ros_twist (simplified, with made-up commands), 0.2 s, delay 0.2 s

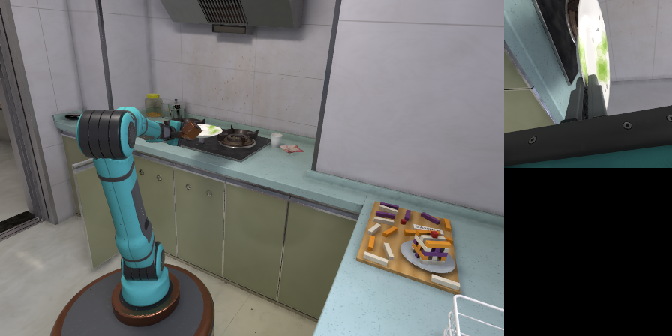R 565 109 568, 95 -18 -26, 26 -4 97, 3. Base. Camera -680 -695 1030, 86 32 -39, 37 -93 6

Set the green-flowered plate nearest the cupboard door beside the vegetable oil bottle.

twist: {linear: {x: 0.002, y: 0.001, z: -0.001}, angular: {x: 0.00, y: 0.00, z: 0.00}}
gripper: {position: 0.000}
cmd_vel: {linear: {x: 0.046, y: -0.192}, angular: {z: -0.04}}
